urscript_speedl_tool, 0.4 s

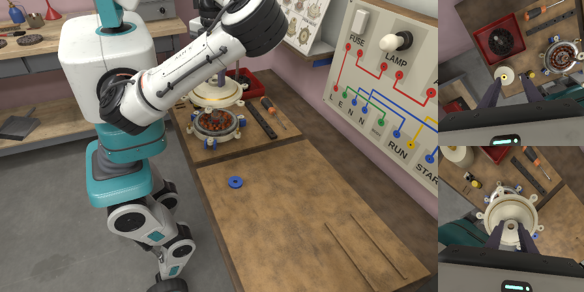R -22 402 743, 0 100 1, 80 0 -60, 39. L -52 406 1052, 0 100 0, 8 0 -100, 56. Base. Camera 649, -2 67 74, 100 2 0

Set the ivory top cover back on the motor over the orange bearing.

speedl(in_tool([0.017, -0.016, 0.002, 0.00, 0.00, 0.00]), a=5) # right
rq_move(197) # right
speedl(in_tool([0.000, 0.000, 0.000, 0.00, 0.00, 0.00]), a=5) # left
rq_move(144) # left
set_base([0.000, 0.000, 0.000])
